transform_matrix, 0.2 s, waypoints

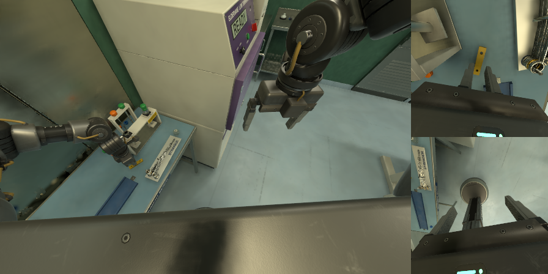R 340 -184 1337, 0 0 -100, 0 -100 0, 110. L 444 374 929, 6 4 -100, -80 -60 -7, 25. Camera 121 -4 1624, 55 -3 -83, -6 -100 0
right matrix: 1.000 -0.001 0.001 0.340 -0.001 -1.000 0.002 -0.184 0.001 -0.002 -1.000 1.337; gripper: 0.110
left matrix: 0.600 -0.798 0.057 0.444 -0.800 -0.598 0.042 0.374 0.001 -0.071 -0.998 0.929; gripper: 0.025

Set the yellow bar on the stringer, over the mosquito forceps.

right matrix: 1.000 -0.002 0.001 0.340 -0.002 -1.000 0.002 -0.184 0.001 -0.002 -1.000 1.337
left matrix: 0.600 -0.798 0.057 0.446 -0.800 -0.599 0.042 0.375 0.001 -0.071 -0.997 0.910
